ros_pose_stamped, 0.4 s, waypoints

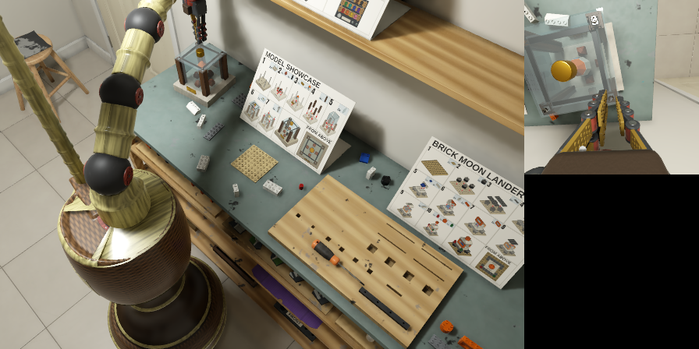R 656 527 189, 0 0 -100, -13 99 0, 15. Base. Camera -54 -830 1298, 35 47 -81, 79 -61 -1
pose: {position: {x: 0.6557, y: 0.5274, z: 0.1891}, orientation: {x: 0.067, y: -0.998, z: 0.001, w: 0.001}}
gripper: {position: 0.0149}
base: {forward: 0.0000, left: 0.0000, turn_left: 0.000}

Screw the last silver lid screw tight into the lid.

pose: {position: {x: 0.6551, y: 0.5294, z: 0.1890}, orientation: {x: 0.229, y: -0.974, z: -0.001, w: -0.001}}
gripper: {position: 0.0000}
base: {forward: -0.0001, left: 0.0002, turn_left: 0.000}
